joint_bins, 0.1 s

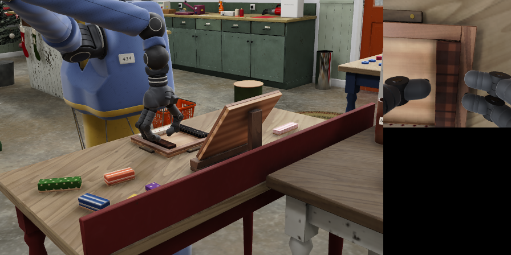R joints 125 38 -125 124 -65 16 -103, 637 -190 44, 0 1 -100, 8 -100 -1, 37, tips 0 -31 159, 15 29 160, -15 29 161. Torso joints 566. Base. Camera 1803 -878 524, -78 54 -32, 58 81 -4

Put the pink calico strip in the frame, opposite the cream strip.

128 123 131 125 128 131 143 63 128 128 128 128 128 128 128 128 128 127 128 128 128
